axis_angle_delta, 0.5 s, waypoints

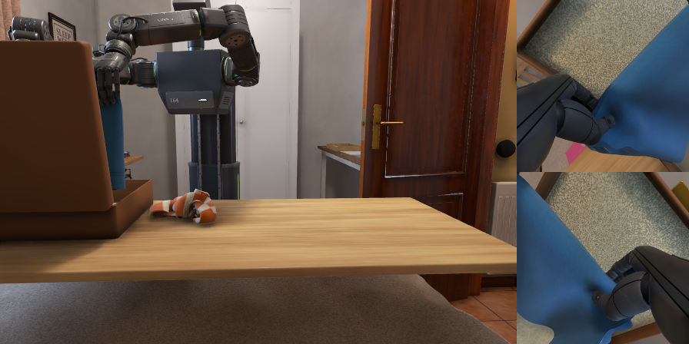R 691 -149 1131, 0 1 -100, 89 45 0, 2, tips 15 38 101, 14 55 105, 3 52 105, -11 49 103, -24 49 92. L 636 23 1131, -1 0 -100, -99 -15 0, 0, tips 18 -41 100, 13 -55 105, 3 -50 105, -10 -47 103, -23 -48 92. Base. Camera 1378 597 1090, -96 -25 -15, -25 97 0

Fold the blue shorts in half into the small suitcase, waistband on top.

right position: 1.8 -5.1 -2.2; rotation: 0.35 -0.94 -0.04 5.1; gripper: 0.0; thumb: 0.4 2.6 -1.6; index: 0.2 -2.3 -0.9; middle: 0.0 -1.0 -0.4; ring: 0.1 -0.2 -0.1; little: 0.0 0.1 0.0
left position: 1.8 -5.0 -2.3; rotation: 0.09 -1.00 -0.03 5.4; thumb: 0.1 -2.4 -1.6; index: 0.4 2.4 -1.0; middle: 0.2 0.9 -0.4; ring: 0.0 0.0 0.0
base: 0.0 0.0 0.0
